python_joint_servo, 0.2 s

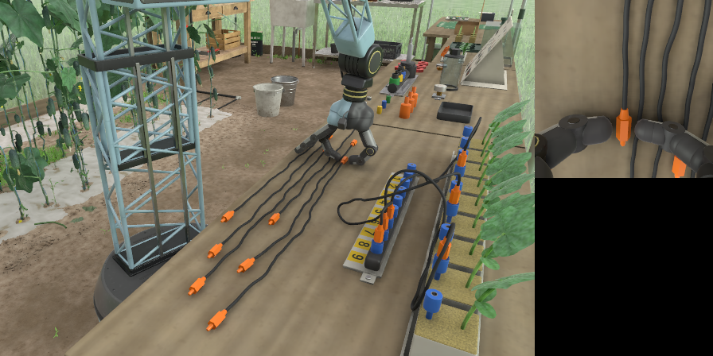R joints 5 77 38 108 92 -37 74, 541 258 7, -5 -2 -100, -93 -35 6, 22, tips 0 -24 158, 30 125 157, 0 21 160, -30 123 158. Torso joints 755. Base. Camera 1195 -618 495, -66 60 -45, 67 74 1
arm.servo_j([0.079, 1.341, 0.657, 1.894, 1.613, -0.653, 1.292])
arm.gripper.move(0.022)
arm.move_thumb(0.000, -0.024, 0.158)
arm.move_index(0.030, 0.125, 0.157)
arm.move_middle(0.000, 0.021, 0.160)
arm.move_ring(-0.030, 0.123, 0.158)
torso.move(0.755)
base.move(0.000, 0.000, 0.000)

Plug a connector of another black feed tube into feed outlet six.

arm.servo_j([0.078, 1.341, 0.656, 1.893, 1.611, -0.652, 1.293])
arm.gripper.move(0.018)
arm.move_thumb(0.000, -0.021, 0.158)
arm.move_middle(0.000, 0.018, 0.160)
arm.move_ring(-0.030, 0.124, 0.157)
